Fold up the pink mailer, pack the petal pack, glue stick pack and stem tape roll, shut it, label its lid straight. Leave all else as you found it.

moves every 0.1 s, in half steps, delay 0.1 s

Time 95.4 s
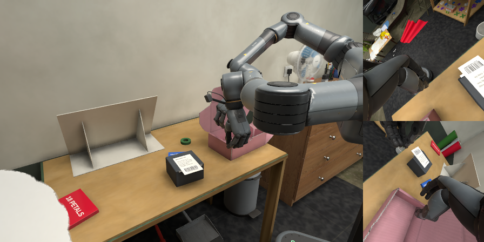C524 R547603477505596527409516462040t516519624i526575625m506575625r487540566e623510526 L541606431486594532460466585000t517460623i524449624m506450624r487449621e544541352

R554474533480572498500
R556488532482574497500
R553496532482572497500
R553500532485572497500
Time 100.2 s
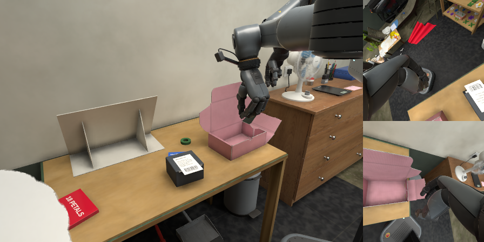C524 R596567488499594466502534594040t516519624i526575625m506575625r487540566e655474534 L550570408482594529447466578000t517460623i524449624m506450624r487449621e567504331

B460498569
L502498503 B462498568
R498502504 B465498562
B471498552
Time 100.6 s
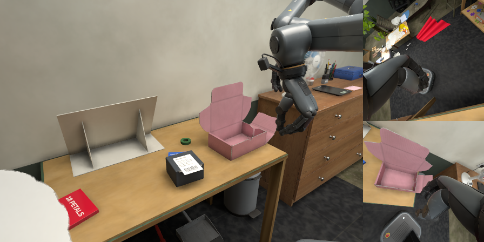C524 R598566470505594466486534593040t516519624i526575625m506575625r487540566e649474527 L568570384476594525434465567000t517460623i524449624m506450624r487449621e593504313

B478499538
R498500501 L497500502 B487499521
B496500507
R495502507 L493502508 B505500502
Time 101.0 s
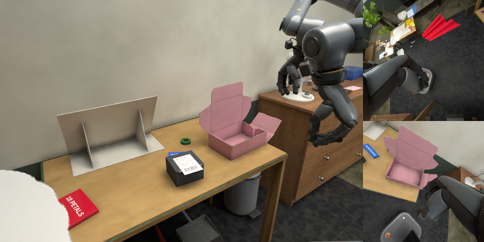C524 R601566460508594467476534591040t516519624i526575625m506575625r487540566e643474521 L579569371474594523428465560000t517460623i524449624m506450624r487449621e615504302

B515500504
B523500509
B531500515
L495502496 B539500520
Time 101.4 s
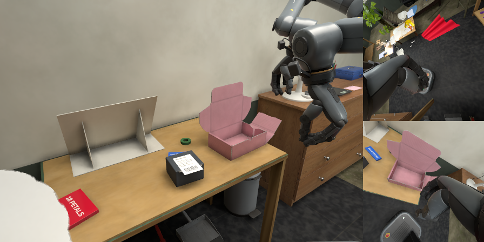C524 R593566460508594467475534591040t516519624i526575625m506575625r487540566e638475521 L572570371474594522427465559000t517460623i524449624m506450624r487449621e610504302

B546501522
B552501524
L497502499 B558501525
B562501525
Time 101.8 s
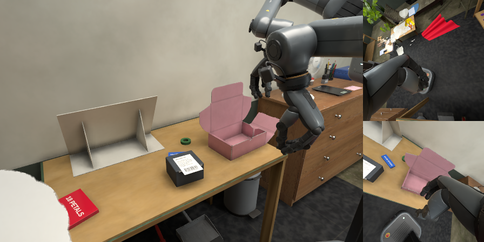C524 R569566453511594467469534589040t516519624i526575625m506575625r487540566e612474518 L554570363472594521424465554000t517460623i524449624m506450624r487449621e598504297

B565502528
L499500498 B568502529
B570502529
B570502528
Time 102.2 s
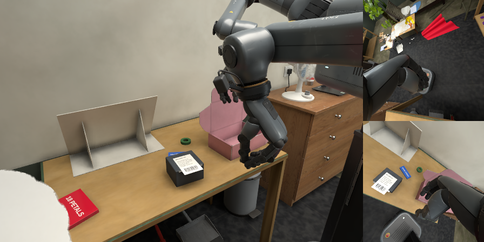C524 R536566442513594468462534586040t516519624i526575625m506575625r487540566e575474510 L530570351471594518419466548000t517460623i524449624m506450624r487449621e579504289

B568502529
B567502527
B564502525
B560501524
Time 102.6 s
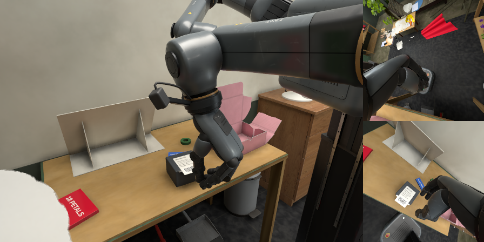C524 R504567428516594470455534582040t516519624i526575625m506575625r487540566e537474499 L505570336469594516415466541000t517460623i524449624m506450624r487449621e560504279

B554501522
B548501520
B541501518
B534501513
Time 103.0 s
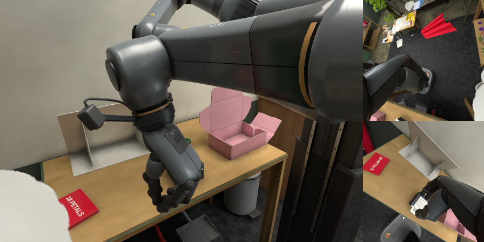C524 R480567415518594471449534579040t516519624i526575625m506575625r487540566e507474487 L487570324469594514413466535000t517460623i524449624m506450624r487449621e545504269

B526501510
L504498502 B518500506
B509500502
R505498504500502500500 B502500498
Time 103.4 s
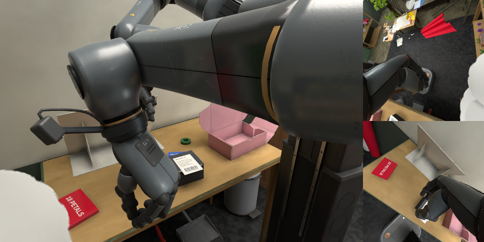C524 R469567408519594472447534578040t516519624i526575625m506575625r487540566e491474481 L479570318468594513412466532000t517460623i524449624m506450624r487449621e537504264

R506498503 B498500493
B497500485
B495500477
B494500469
